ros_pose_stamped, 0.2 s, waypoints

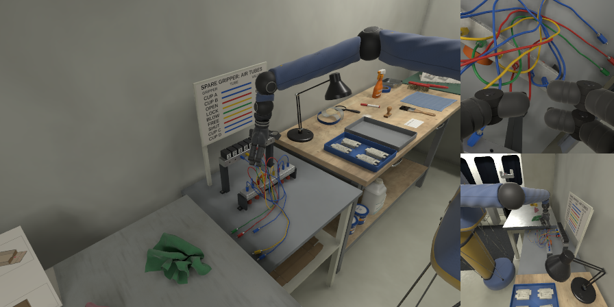R 843 -60 242, 4 12 -99, -44 89 9, 15, tips 0 -19 159, 15 18 160, -15 18 160. Base. Camera 175 684 941, 63 -55 -54, -69 -72 -7
pose: {position: {x: 0.8433, y: -0.0596, z: 0.2417}, orientation: {x: -0.224, y: 0.973, z: 0.053, w: 0.031}}
gripper: {position: 0.0146}
thumb: {thumb_x: 0.0000, thumb_y: -0.0190, thumb_z: 0.1586}
index: {index_x: 0.0152, index_y: 0.0180, index_z: 0.1599}
middle: {middle_x: -0.0152, middle_y: 0.0181, middle_z: 0.1602}
base: {forward: 0.0000, left: 0.0000, turn_left: 0.000}

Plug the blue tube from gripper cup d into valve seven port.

pose: {position: {x: 0.8061, y: -0.0103, z: 0.2407}, orientation: {x: -0.317, y: 0.947, z: 0.040, w: 0.028}}
gripper: {position: 0.0145}
thumb: {thumb_x: 0.0000, thumb_y: -0.0198, thumb_z: 0.1588}
index: {index_x: 0.0152, index_y: 0.0187, index_z: 0.1599}
middle: {middle_x: -0.0152, middle_y: 0.0184, middle_z: 0.1603}
